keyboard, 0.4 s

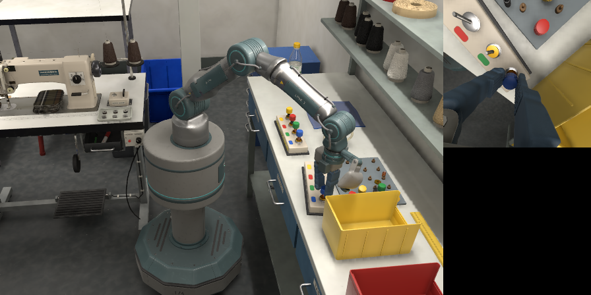R 340 948 1142, 0 100 0, 55 0 -84, 24. Camera 1025, 0 56 83, 100 0 0

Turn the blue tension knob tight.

> a6 s2 e25 x10
